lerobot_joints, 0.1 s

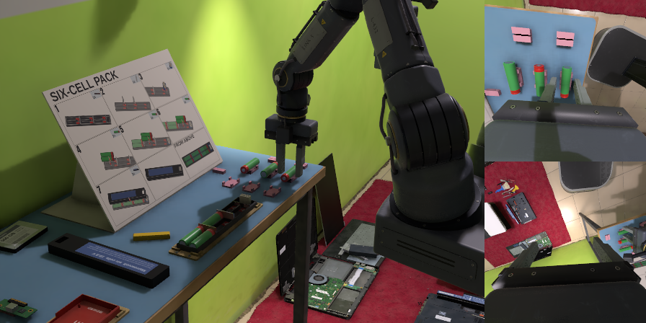R joints -7 9 5 105 -21 72 20, 393 -211 245, 0 0 -100, 0 100 0, 110. L joints -43 57 -37 98 18 39 109, 469 67 24, 1 0 -100, -96 -27 -1, 34. Torso joints 498. Base. Camera -486 1208 637, 65 -67 -37, -72 -70 0
{"right_j1.pos": -7.2, "right_j2.pos": 8.8, "right_j3.pos": 4.8, "right_j4.pos": 104.7, "right_j5.pos": -21.4, "right_j6.pos": 72.2, "right_j7.pos": 19.6, "right_grip.pos": 100, "left_j1.pos": -43.4, "left_j2.pos": 57.3, "left_j3.pos": -37.3, "left_j4.pos": 97.7, "left_j5.pos": 18.4, "left_j6.pos": 39.5, "left_j7.pos": 109.4, "left_grip.pos": 31, "t1.pos": 497.7, "forward.pos": 0.0, "left.pos": 0.0, "turn_left.pos": 0.0}

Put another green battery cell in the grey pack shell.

{"right_j1.pos": -7.2, "right_j2.pos": 8.8, "right_j3.pos": 4.8, "right_j4.pos": 104.7, "right_j5.pos": -21.4, "right_j6.pos": 72.2, "right_j7.pos": 19.6, "right_grip.pos": 100, "left_j1.pos": -43.3, "left_j2.pos": 57.3, "left_j3.pos": -37.3, "left_j4.pos": 97.7, "left_j5.pos": 18.4, "left_j6.pos": 39.5, "left_j7.pos": 109.4, "left_grip.pos": 0, "t1.pos": 497.7, "forward.pos": 0.0, "left.pos": 0.0, "turn_left.pos": 0.0}
